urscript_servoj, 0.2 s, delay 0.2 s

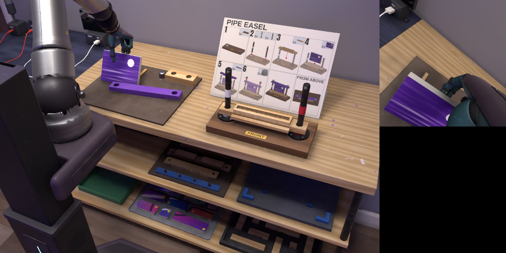R joints -32 44 -14 88 -2 24 27, 602 205 127, -18 1 -98, 98 -2 -18, 61, tips 14 9 125, 23 85 125, 6 85 125, -10 40 66, -21 39 59. Torso joints 757. Base. Camera -499 -653 847, 69 35 -63, 42 -91 -4
servoj([-0.5582, 0.7765, -0.2462, 1.5379, -0.0432, 0.4171, 0.4751])
rq_move(94)
set_thumb([0.014, 0.009, 0.125])
set_index([0.023, 0.085, 0.125])
set_middle([0.006, 0.085, 0.125])
set_ring([-0.010, 0.040, 0.066])
set_little([-0.021, 0.039, 0.059])
set_torso([0.757])
set_base([0.000, 0.000, 0.0000])

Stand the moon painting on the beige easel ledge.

servoj([-0.7414, 0.7191, -0.4065, 1.7293, -0.0880, 0.2084, 0.6000])
rq_move(93)
set_thumb([0.015, 0.009, 0.125])
set_index([0.024, 0.085, 0.126])
set_base([0.000, 0.000, 0.0002])
